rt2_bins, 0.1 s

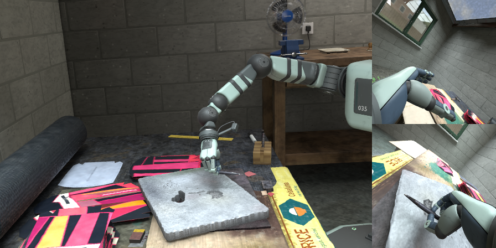R 640 -201 93, -12 21 -97, 79 62 4, 1, tips 15 28 90, 16 45 92, 5 37 53, -9 35 47. L 504 461 305, 71 -70 0, -69 -71 -13, 81, tips 13 10 103, 18 -89 104, 3 -89 105, -11 -90 102. Camera 1380 790 596, -52 -82 -26, -83 55 -6

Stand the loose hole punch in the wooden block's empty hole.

0 123 125 129 122 128 124 253 128 129 127 129 127 127 128 128 128 128 129 128 128 128 128 128 128 128 0 128 128 128 128 128 128 128 128 128 128 128 128
